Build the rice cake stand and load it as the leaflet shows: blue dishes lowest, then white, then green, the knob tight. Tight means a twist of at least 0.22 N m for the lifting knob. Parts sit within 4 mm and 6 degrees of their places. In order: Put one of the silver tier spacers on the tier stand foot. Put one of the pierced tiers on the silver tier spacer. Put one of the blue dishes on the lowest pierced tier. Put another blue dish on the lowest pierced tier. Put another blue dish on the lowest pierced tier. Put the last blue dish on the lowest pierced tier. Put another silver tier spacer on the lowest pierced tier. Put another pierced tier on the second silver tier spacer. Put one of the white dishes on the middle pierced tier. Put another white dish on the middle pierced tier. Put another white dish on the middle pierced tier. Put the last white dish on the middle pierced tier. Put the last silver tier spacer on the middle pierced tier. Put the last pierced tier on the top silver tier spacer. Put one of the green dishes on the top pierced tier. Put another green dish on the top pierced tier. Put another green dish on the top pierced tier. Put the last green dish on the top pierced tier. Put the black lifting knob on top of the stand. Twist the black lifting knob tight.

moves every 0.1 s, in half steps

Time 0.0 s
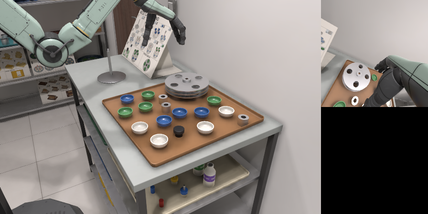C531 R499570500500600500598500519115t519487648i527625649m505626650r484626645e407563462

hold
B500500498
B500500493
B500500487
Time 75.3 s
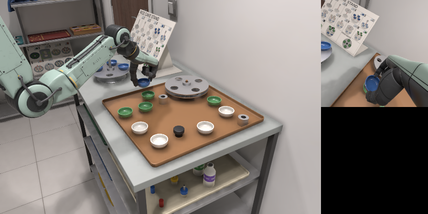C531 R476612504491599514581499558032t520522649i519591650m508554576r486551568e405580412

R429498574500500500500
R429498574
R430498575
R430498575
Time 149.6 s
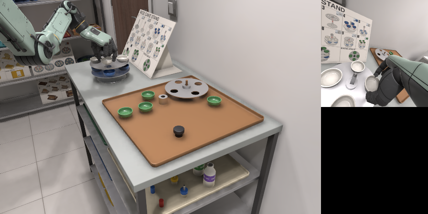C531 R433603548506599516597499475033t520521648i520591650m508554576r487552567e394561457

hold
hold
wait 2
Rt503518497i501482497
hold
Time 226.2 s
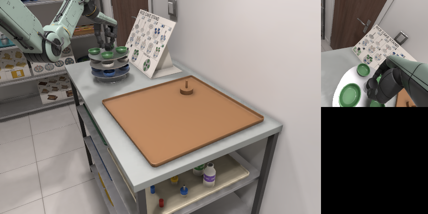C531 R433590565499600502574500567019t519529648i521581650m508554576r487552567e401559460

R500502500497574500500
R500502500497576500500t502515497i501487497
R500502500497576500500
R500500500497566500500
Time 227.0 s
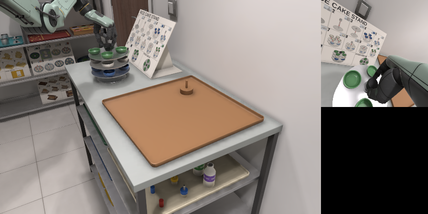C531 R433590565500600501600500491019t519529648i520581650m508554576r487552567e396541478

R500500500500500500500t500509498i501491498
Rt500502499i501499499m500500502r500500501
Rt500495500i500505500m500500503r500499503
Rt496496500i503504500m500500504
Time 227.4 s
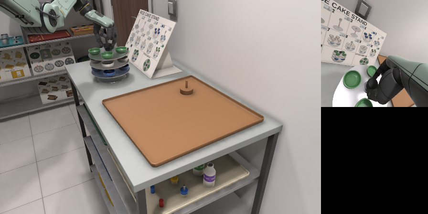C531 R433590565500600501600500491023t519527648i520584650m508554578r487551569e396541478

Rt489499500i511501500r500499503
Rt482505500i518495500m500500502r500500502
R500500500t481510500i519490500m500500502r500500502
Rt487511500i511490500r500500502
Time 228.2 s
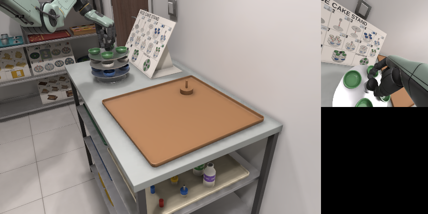C531 R433590565500600501600500491005t499539649i539572650m508554583r487551573e396541478

Rt509504500i495495498
Rt510503500i494496498
R500500500t512503499i492497498
Rt513503499i491497498
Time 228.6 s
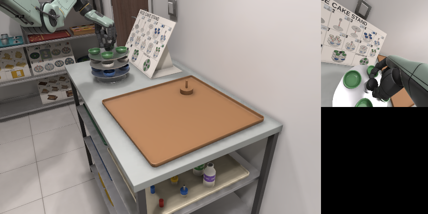C531 R433591565500600501600500491013t504534649i534577650m508554583r487551573e396541478

Rt514504499i490496498m500500501
Rt514506498i491494498r500499501
Rt513508498i492493498
Rt511509498
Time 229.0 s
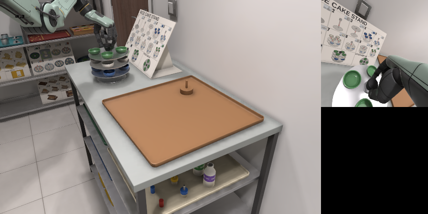C531 R433591565500600501600500491020t515528649i522580650m508554584r487550574e396541478

Rt505499500i496502500
Rt503497500i499505500
Rt500496500i501505500
Rt493498500i508502500
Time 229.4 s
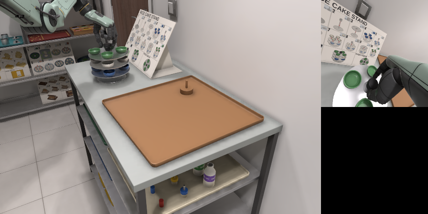C531 R433591565500600501600500491025t519525649i521585650m508554584r487550574e396541478

Rt484503500i515497500
Rt480509500i519491500
Rt484512499i514489499
Rt494511499i506490499
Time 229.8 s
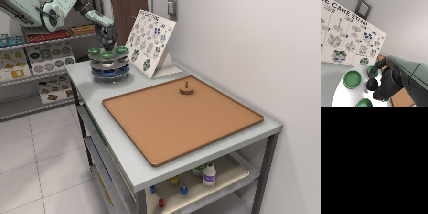C531 R433591565500600501600500491012t497534649i541576650m508554584r487550574e396541478

Rt503511500i498490499
Rt508510500i494490498
Rt509506501i495494499
Rt509505500i495495498
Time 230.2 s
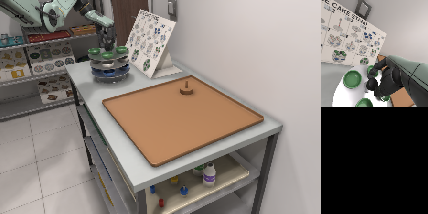C531 R433590565500600501600500491006t499538649i539572650m508554584r487550574e396541478

Rt510503500i494496498
Rt511503499i492497498
Rt513503499i491497498
Rt514504499i491496498
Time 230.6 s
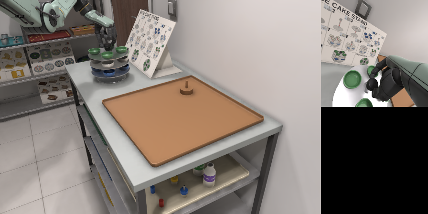C531 R433591565500600501600500491015t506532649i532577650m508554584r487550574e396541478

Rt514506499i491495498
Rt513508498i491494498
Rt511509498i493493498
Rt506500499i495501499
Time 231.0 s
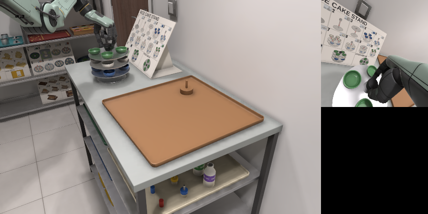C531 R433591565500600501600500491020t517528649i521581650m508554584r487550574e396541478

Rt503498500i498504500
Rt502496500i500505500
Rt497498500i505503500
Rt488501500i513499500
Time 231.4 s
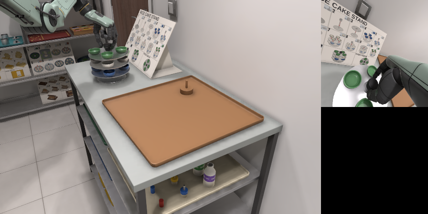C531 R433591565500600501600500491026t517525649i523586650m508554584r487550574e396541478

Rt481507500i519493500
Rt481511500i518490500
Rt489511499i509490499
Rt500510500i500490499
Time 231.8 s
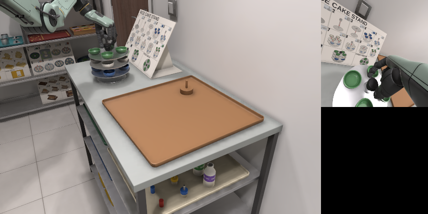C531 R433591565500600501600500491010t497536648i542575650m508554584r487550574e396541478

Rt506510500i494490499
Rt508509500i494491499
Rt508505500i495494498
Rt510504500i495495498
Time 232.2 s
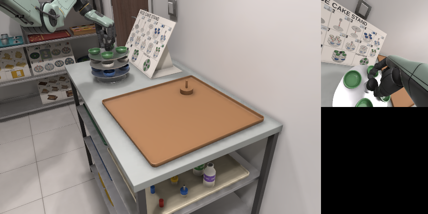C531 R433591565500600501600500491006t499538649i539572650m508554584r487550574e396541478

Rt511503500i493497498
Rt513503499i492497498
Rt514504499i491497498
Rt514505498i490496497
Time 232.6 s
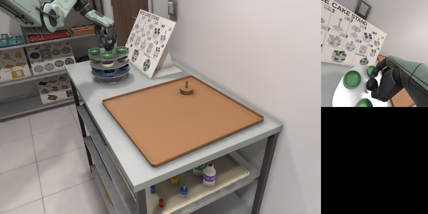C531 R433591565500600501600500491016t507531649i531578650m508554584r487550574e396541478

Rt514507498i491494498
Rt513508498i493493498
Ri496492498
Rt504499500i497502500
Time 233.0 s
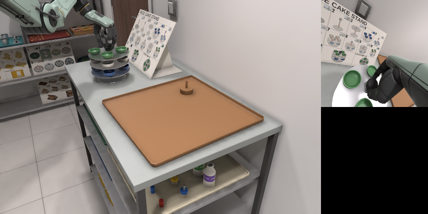C531 R433591565500600500600500491020t518528649i521581650m508554584r487550574e396541478

Rt502496500i499505500
Rt499496500i502504500
Rt491499500i509501500
Rt483505500i516496500
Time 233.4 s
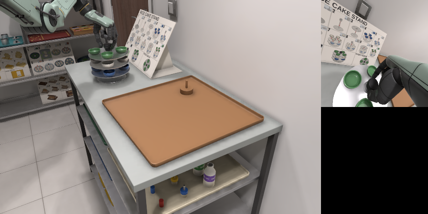C531 R433591565500600501600500491025t514525649i526585650m508554584r487550574e396541478

Rt480510500i519491500
Rt486511500i513490500
Rt496511499i504490499
Rt505511499i496490498
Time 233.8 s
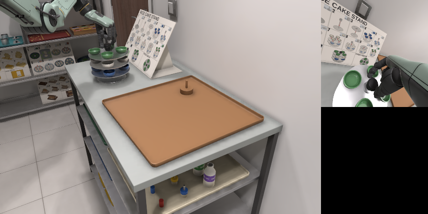C531 R433591565500600501600500491007t497537649i541573650m508554584r487550574e396541478

Rt508510500i494490498
Rt509505500i495494498
Ri495495498
Rt510504500i493496498
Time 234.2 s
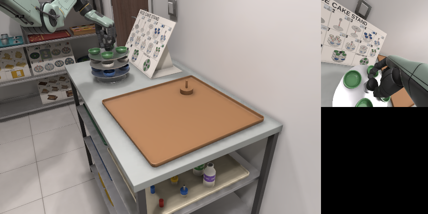C531 R433591565500600501600500491008t500537649i538573650m508554584r487550574e396541478

R500500500t511504499i492497498
Rt513504499i491497498
Rt515504499i491496498
Rt515506498i491495498
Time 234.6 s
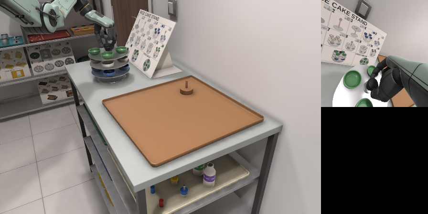C531 R433591565500600501600500491017t509530649i529579650m508554584r487550574e396541478

Rt513508498i492493498
Rt511509498i494492498
Rt505500500i496501500
Rt503497500i499504500
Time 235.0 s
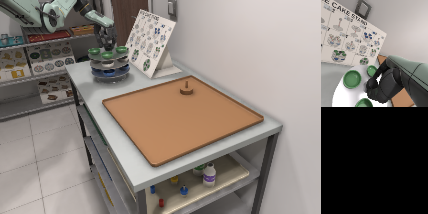C531 R433591565500600501600500491021t518528649i520582650m508554584r487550574e396541478

Rt501496500i501505500
Rt494498500i506502500
Rt486502500i514498500
Rt480508500i518492500
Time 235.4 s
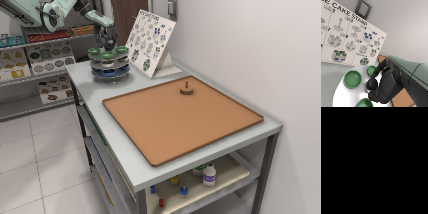C531 R433591565500600501600500491024t509526649i530584650m508554584r487550574e396541478

Rt482511500i516490500
Rt492511499i508490499
Rt502511499i499490499
Rt508511499i494490498
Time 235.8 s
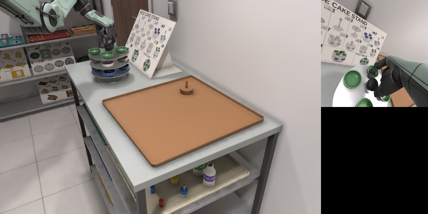C531 R433591565500600500600500491006t498538649i541572650m508554584r487550574e396541478

Rt509506501
Rt509505500i495495498
Rt510504500i494496498
Rt511503499i493496498
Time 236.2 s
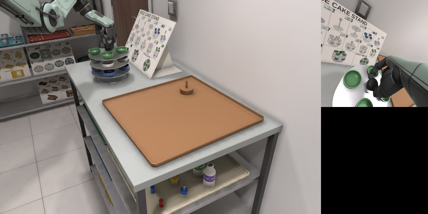C531 R433591565500600501600500491009t501536649i537574650m508554584r487550574e396541478

Rt512503499i491497498
R500500500t514504499i491496498
Rt514506499i490495498
Rt514507498i492494498
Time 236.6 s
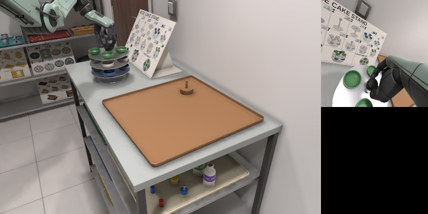C531 R433591565500600501600500491018t511530649i526580650m508554584r487550574e396541478

Rt512509498i493493498
Rt506500500i495501500
Rt504498500i498503500
Rt502496500i499505500
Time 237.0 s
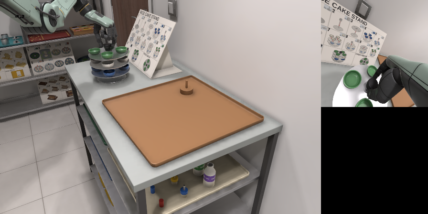C531 R433591565500600501600500491022t518527649i520583650m508554584r487550574e396541478

Rt498497499i503503499
Rt489500500i511500500
Rt482506500i518494500
Rt480510500i518490500
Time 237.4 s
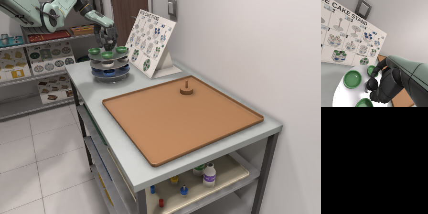C531 R433591565500600501600500491021t505528649i535582650m508554584r487550574e396541478

Rt488511500i511490500
Rt498511499i502491499
Rt506511499i496490498
Rt508510499i494490498
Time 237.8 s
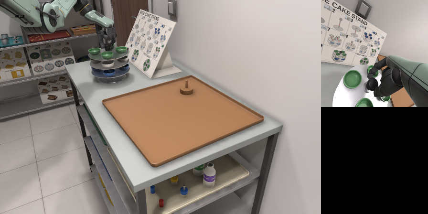C531 R433591565500600500600500491005t499538648i540572650m508554584r487550574e396541478

Rt508505501i495494499
Rt509504500i494495498
Rt510503500i493496498
Rt512503499i492497498
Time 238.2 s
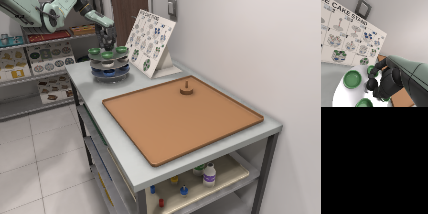C531 R433591565500600501600500491010t502535649i536575650m508554584r487550574e396541478

Rt513504499i491497498
Rt515505499i491496498
Rt514507498i491495498
Rt513508498i492493498
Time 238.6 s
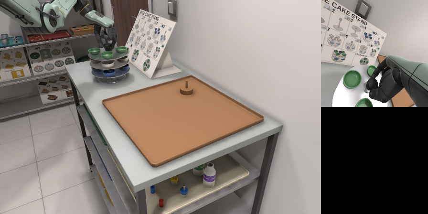C531 R433591565500600501600500491019t513529649i525580650m508554584r487550574e396541478

Rt511509498
Rt505499500i497502500
Rt502497500i499504500
Rt500497500i501504500
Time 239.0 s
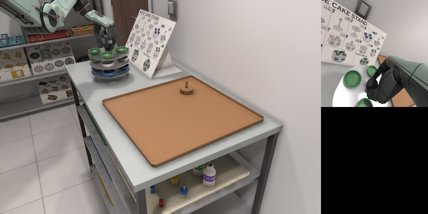C531 R433591565500600501600500491023t519527649i520584650m508554584r487550574e396541478

Rt493499500i508502500
Rt484503500i515497500
Rt480508500i519492500
Rt484511499i514489499
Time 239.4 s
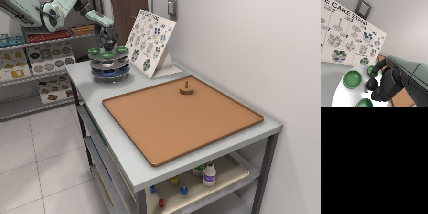C531 R433591565500600501600500491021t504528649i535582651m508554584r487550574e396541478

Rt494511499i506490499
Rt503511500i498490499
Rt508510500i494491499
Rt509506501
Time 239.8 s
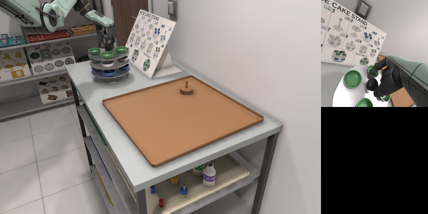C531 R433591565500600501600500491005t499539649i540572650m508554584r487550574e396541478

Rt509505500i495495498
Rt510503500i494496498
Rt511503499i492497497
Rt513503499i491497498
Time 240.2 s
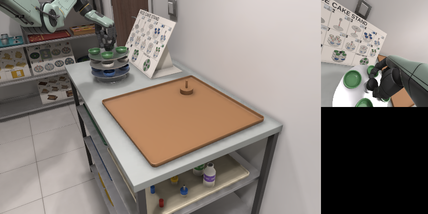C531 R433591565500600501600500491012t503534649i535576650m508554584r487550574e396541478

Rt514504499i491496498
Rt514506498i491495498
Rt514508498i492494498
Rt512509498i494492498
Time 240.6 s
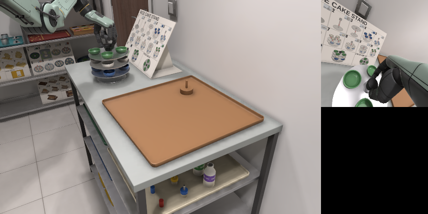C531 R433591565500600500600500491020t515529649i523581650m508554584r487550574e396541478

Rt506500500i495501500
Rt503497500i498504500
Rt501496500i499505500
Rt496498499i504503499
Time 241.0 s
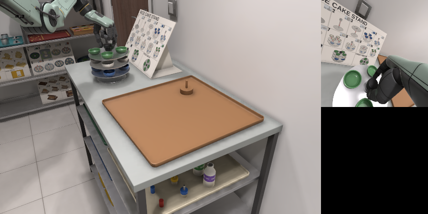C531 R433591565500600501600500491025t519526649i520585650m508554584r487550574e396541478

Rt487501500i512499500
Rt481507500i519493500
Rt481510500i518490500
Rt490511499i510490499
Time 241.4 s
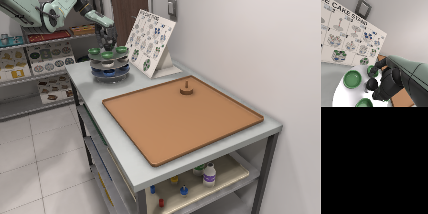C531 R433591565500600501600500491015t498532649i541578650m508554584r487550574e396541478

Rt500511499i500490499
Rt507511500i494490499
Rt508509500i494491499
Rt509505500i495494498
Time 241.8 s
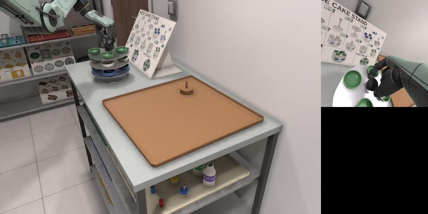C531 R433591565500600501600500491005t499538649i539572650m508554584r487550574e396541478

Rt510504500i495495498
Rt511503500i493496498
Rt513503500i492497498
Rt514504499i491497498
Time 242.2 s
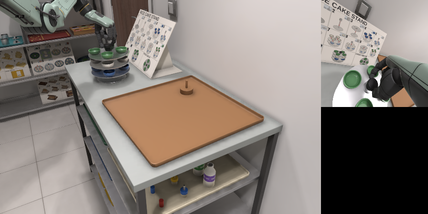C531 R433591565500600501600500491013t505533649i534577650m508554584r487550574e396541478

Rt514505498i490496497
Rt514507498i491494498
Rt512508498i492493498
Rt510509498
